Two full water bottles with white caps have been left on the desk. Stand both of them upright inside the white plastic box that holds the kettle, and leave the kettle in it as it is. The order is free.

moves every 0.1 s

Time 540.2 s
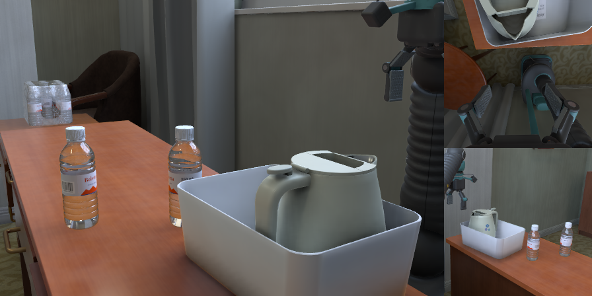C513 R568525415500600500455500590096e605517490

hold
R496500502
R491500505499500501500
R481500510499500503500
R472500515498501505491
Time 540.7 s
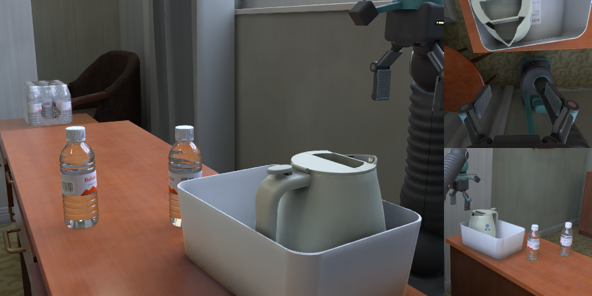C513 R563525418497600499456500590096e605517491

R462500519497501506500
R456500522496501508485
R452500523496501510500
R452500525496501511489
R452500525495501511500
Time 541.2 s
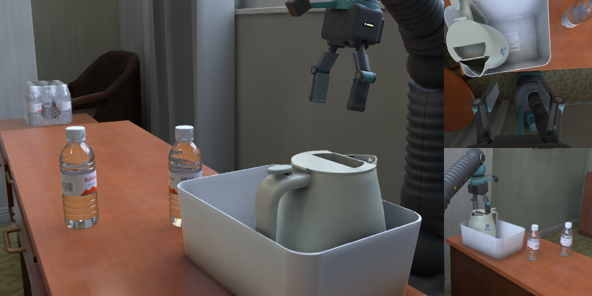C513 R539525430482598492457500590074e606516497

R451500524495502511492
R451500524495502512500
R451500524495502512496
R452500525495501511500
R451500524496501511500
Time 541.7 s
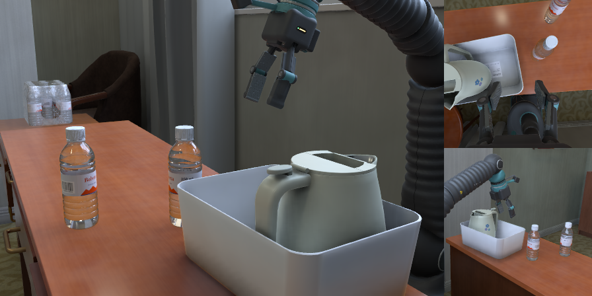C513 R514525443464592484459501591064e607516501

R452501523496501510500
R453503522497501508500
R457506519498501506500
R464509513499501504500
R474511507
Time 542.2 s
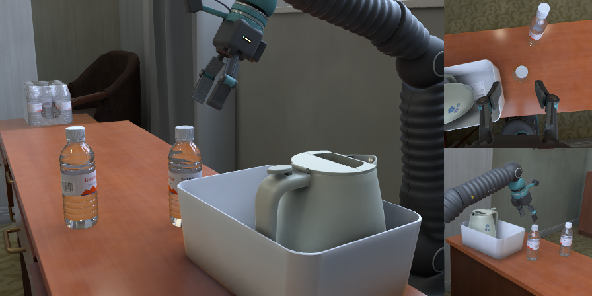C513 R493528453455587481461500592064e601516500

R484511502
R493507500
hold
hold
R499501500
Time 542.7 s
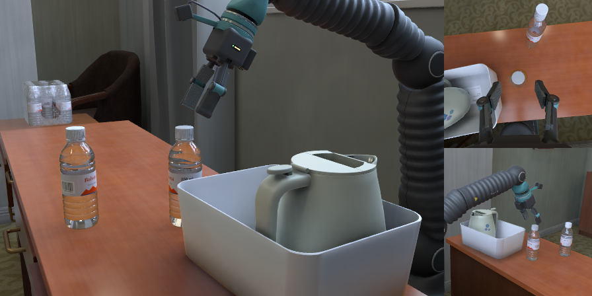C513 R490531453454587481461500592064e599517500

R496506499
R494512497
R492517496
R491520496500500500484
R491517497
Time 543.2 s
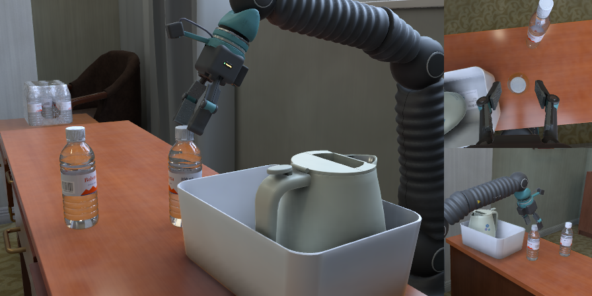C513 R487538452454587481461500592064e598517499

R494511498
hold
R500501500
R500500500
R500500500500500500466
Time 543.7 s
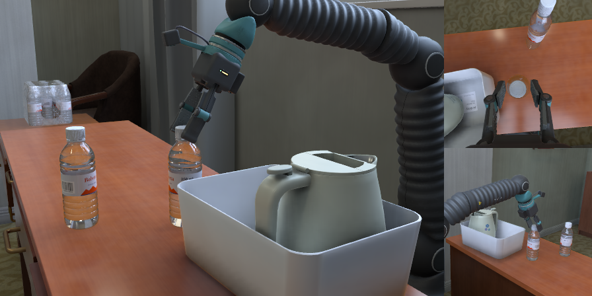C513 R485540451454587481461500592046e597517499

hold
hold
hold
hold
hold
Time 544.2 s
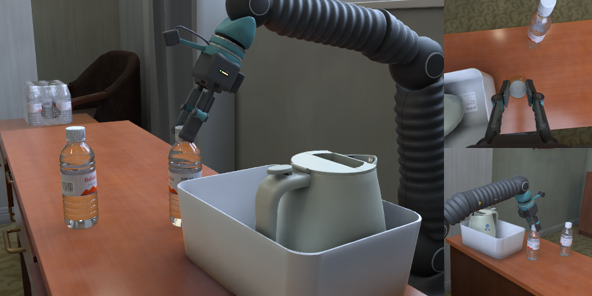C513 R485540451454587481461500592029e597517499

R500493500
R500485500
R500473500499499500500
R502462499499498500500
R505452497500495500500
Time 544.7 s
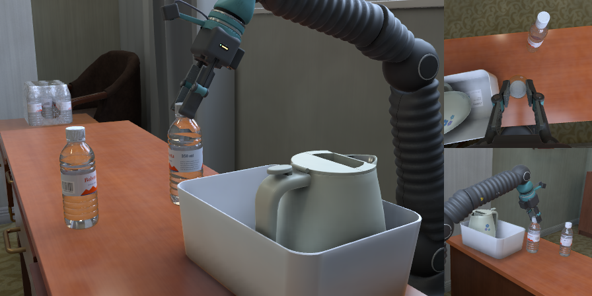C513 R486528451455587479459500591029e594518497

R510446493500493501500
R520451487500491501500
R530459480500490501500
R539472474500490500500
R545485470500490500500
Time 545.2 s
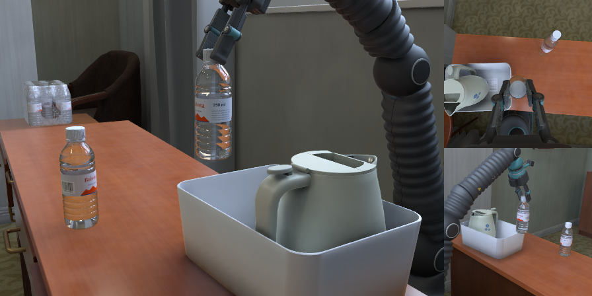C513 R500508441459587473445500583029e588519492

R549494468499490500500
R548499469499491500500
R542503473500492500500
R534506479500494500500
R522509486
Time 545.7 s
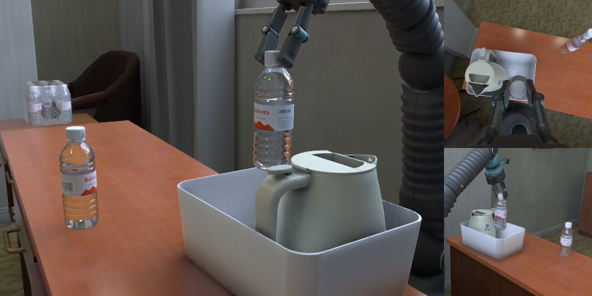C513 R521509427462587467434499575029e601517496

R512510493
R504507498
hold
hold
hold
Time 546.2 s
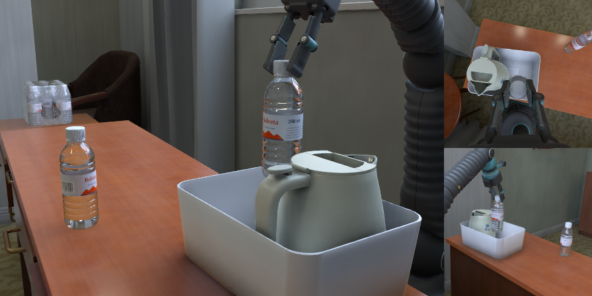C513 R523512426462587467434500575029e604516498

R500506500
R499515501
R499528503
R499537504
R500542503500501500500
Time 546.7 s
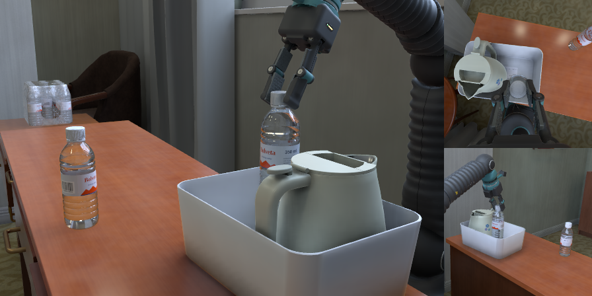C513 R522525427462586467434500575029e609516502

R500540501
R500531501
R500522501
R501513501
R501510500500500499534
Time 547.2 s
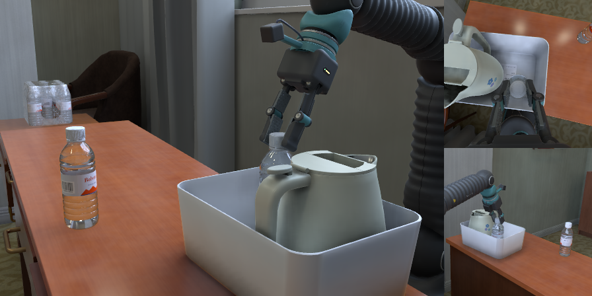C513 R522539427462586467434500576029e614516506

R500505500
hold
hold
hold
hold
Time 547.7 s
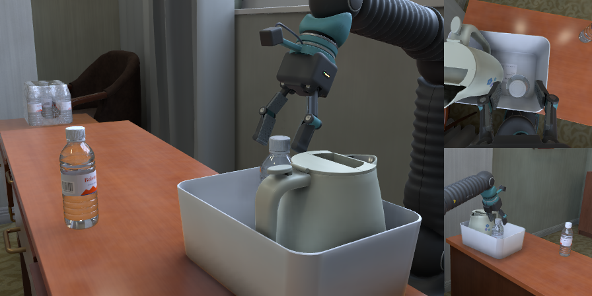C513 R522539427462587467434500576063e614516507

hold
hold
hold
hold
R500493500
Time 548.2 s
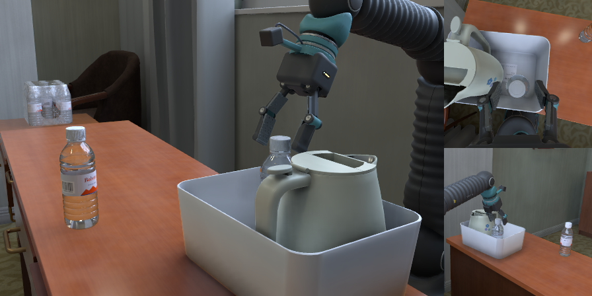C513 R522539427463587467434500576063e614516507

R500485500
R496473501500501501500
R489467503500502501500
R474471509499504502500
R459481513498506504500
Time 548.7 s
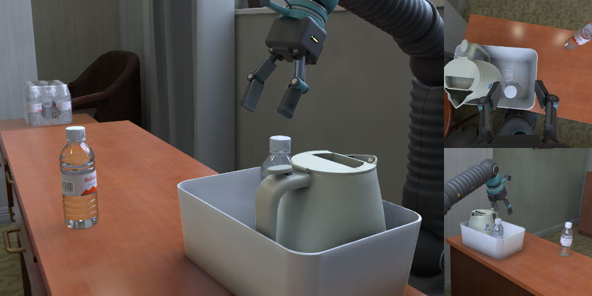C513 R514526430459586468438500578063e609516502

R450492516497508505500
R448499517497509505500
R447502518497510506500
R447502518497511507500
R447502518496511507500
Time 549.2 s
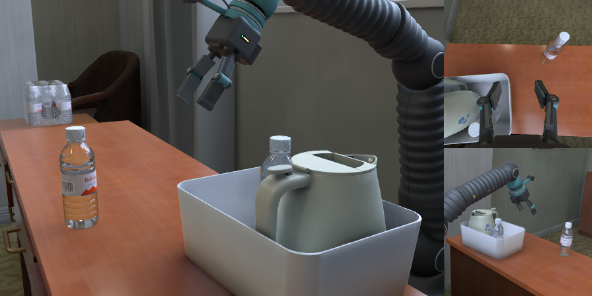C513 R488525439446579472452499588063e598517497

R446503518496510507500
R446503518497510506500
R447503517497510506500
R448503517497509506500
R450504517498507505500
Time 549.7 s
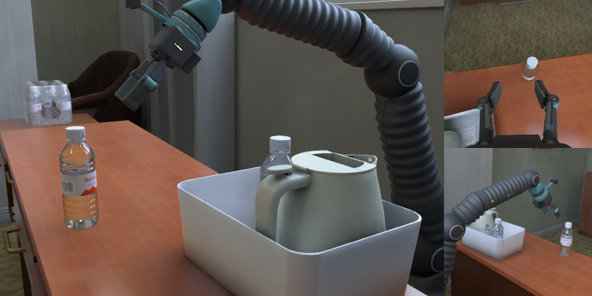C513 R460527448435572477467500594064e583520494

R457508514499504503500
R467512511
R480512507500501501500
R491511503
R498507501
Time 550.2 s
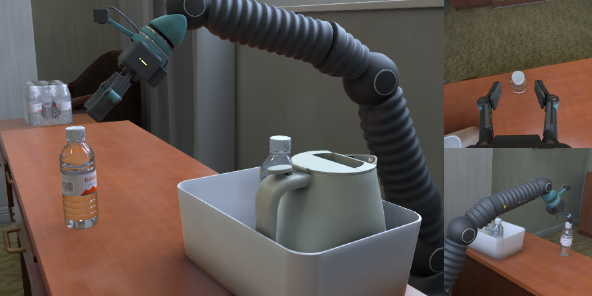C513 R448532452433571478469500595063e573524493

hold
hold
hold
R495505498
R490510496
R486515495
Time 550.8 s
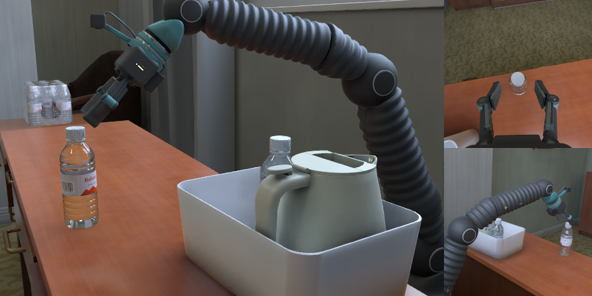C513 R446535452433571479469500595063e572525492

R486515495500500500484
R487514496
R491509497
R496505499
hold
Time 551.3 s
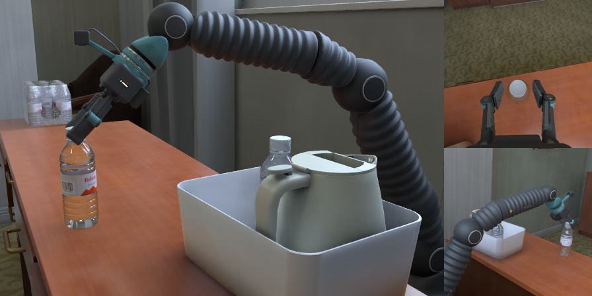C513 R440540450433571479469500595056e567527491

hold
R500499500500500500467
hold
R500500500
hold
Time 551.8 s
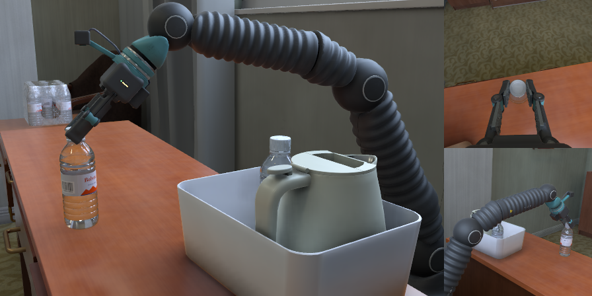C513 R441540450433571479469500595030e567527491

hold
hold
R500494500
R500486500
R501473500
R504463499499499501500
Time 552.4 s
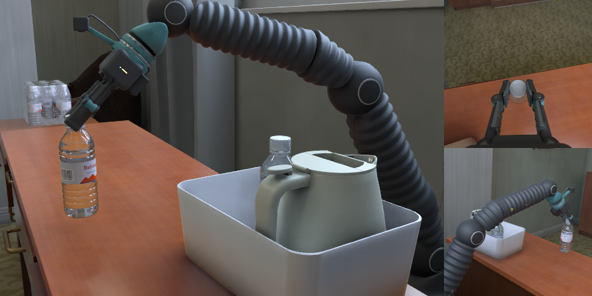C513 R441533450433571479469500595030e565528490

R514458493499497501500
R526457487500494501500
R536463481500493501500
R542469479500492500500
R547474477500491500500
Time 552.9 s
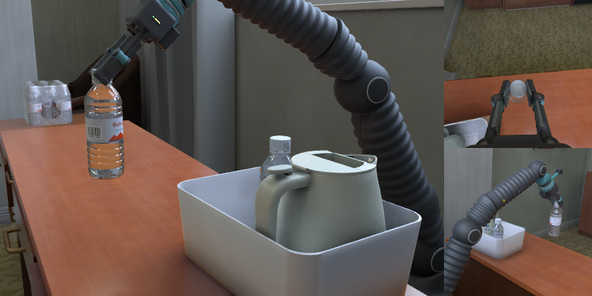C513 R457515441436571471459500591030e568527488

R548478476500490500500
R549482476500490500500
R549486476500491500500
R551490475500491500500
R552494474500491500500
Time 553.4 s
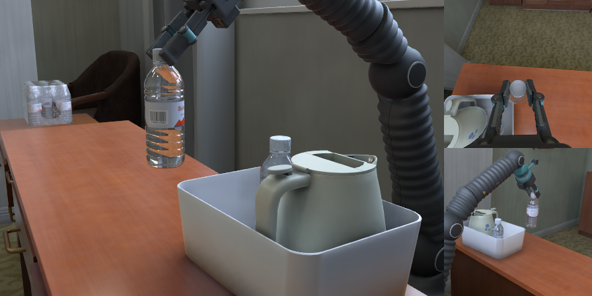C513 R483507428441571461444499583030e585521490

R551497475500491500500
R549499476499492500500
R543503479499494499500
R535507483500496499500
R522509489
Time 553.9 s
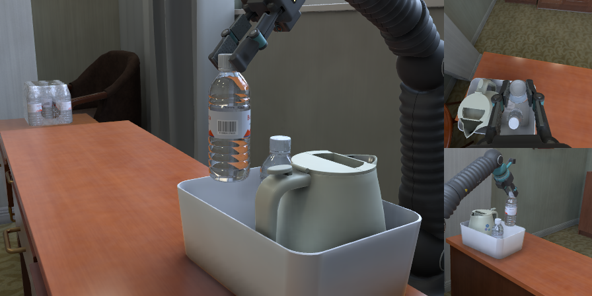C513 R505509416446571455436500577030e600517495

R512509495
R504506499500500500500
hold
hold
hold
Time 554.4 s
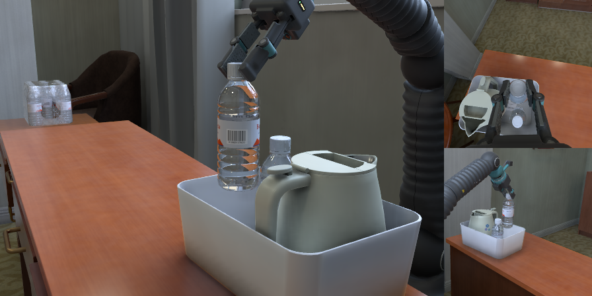C513 R506512416446571455436500576030e603516497

hold
R500507500
R500516500
R500528500
R500538501
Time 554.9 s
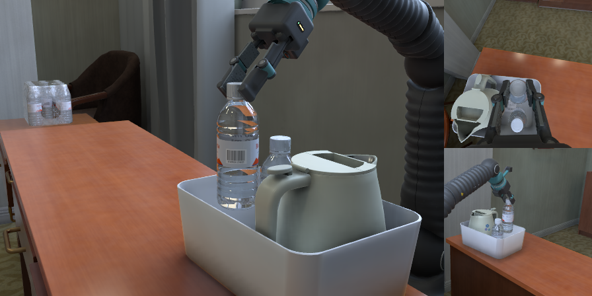C513 R506520416446571454436500576030e605516499

R500542501
R501539501
R501531501
R501522501
R501514501
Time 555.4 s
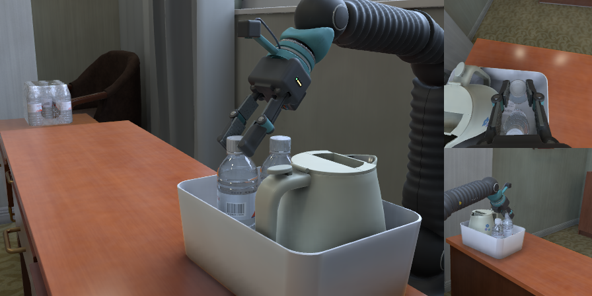C513 R506537416446571454436500576030e610516503

R500510500500500500534
R500505500
hold
hold
hold
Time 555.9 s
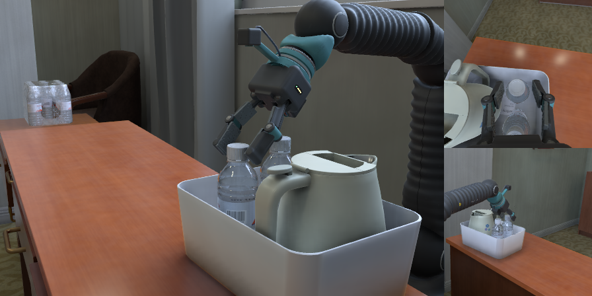C513 R506539416446571454436500576062e610516503

hold
hold
hold
hold
R500493500
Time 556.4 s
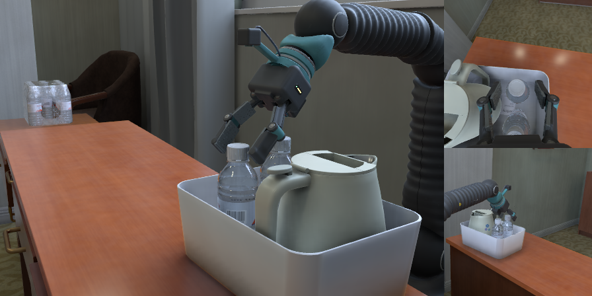C513 R506539416446571454436500576064e610516503

R501485501
R504473504
R507465506
R510463509
R511468510
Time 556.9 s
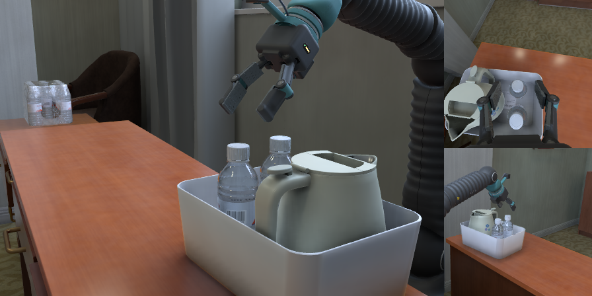C513 R510524419446571454436500576064e610516503

R510476508
R506485505
R503493503
hold
R500500500
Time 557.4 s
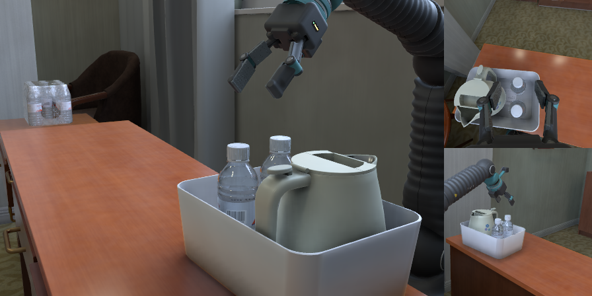C513 R512518421446571454436500576064e611516504

hold
hold
hold
hold
hold
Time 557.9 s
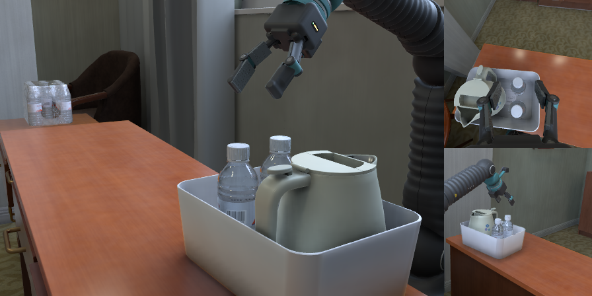C513 R512518421446571454436500576064e611516504

hold
hold
hold
hold
hold
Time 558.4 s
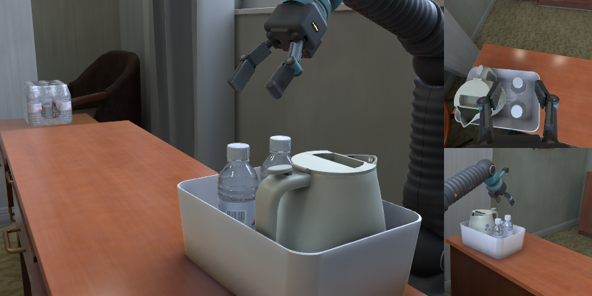C513 R512518421446571454436500576064e611516504

done
